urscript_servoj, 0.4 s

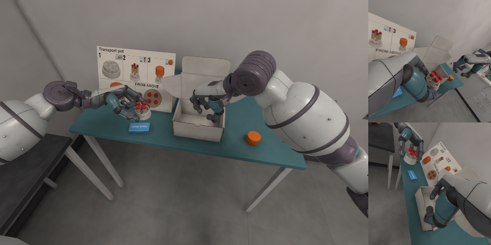R joints 57 34 -46 122 53 -84 16, 579 -8 218, 0 0 -100, 67 74 0, 11, tips 24 36 133, 26 81 136, 9 54 93. L joints 24 63 -20 111 114 -45 15, 569 232 220, -22 -84 -50, -97 25 1, 32, tips 23 -22 153, 22 -93 155, 9 -56 78. Torso joints 549. Base. Head 7 48. Camera 132 10 676, 66 9 -75, 13 -99 0
servoj([0.9927, 0.5912, -0.8067, 2.1213, 0.9221, -1.4593, 0.2831]) # right
rq_move(231) # right
set_thumb([0.024, 0.036, 0.133]) # right
set_index([0.026, 0.081, 0.136]) # right
set_middle([0.009, 0.054, 0.093]) # right
servoj([0.4222, 1.1071, -0.3530, 1.9370, 1.9845, -0.7803, 0.2553]) # left
rq_move(187) # left
set_thumb([0.023, -0.022, 0.153]) # left
set_index([0.022, -0.093, 0.155]) # left
set_middle([0.009, -0.056, 0.078]) # left
set_torso([0.549])
set_base([0.000, 0.000, 0.0000])
set_head([0.1300, 0.8448])

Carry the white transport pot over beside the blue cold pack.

servoj([0.9919, 0.5928, -0.8057, 2.1219, 0.9233, -1.4584, 0.2824]) # right
rq_move(229) # right
set_middle([0.009, 0.054, 0.092]) # right
servoj([0.4232, 1.1074, -0.3542, 1.9386, 1.9825, -0.7791, 0.2578]) # left
rq_move(220) # left
set_thumb([0.025, -0.056, 0.144]) # left
set_index([0.027, -0.058, 0.145]) # left
set_base([0.002, 0.029, -0.0260])
set_head([0.1284, 0.8448])
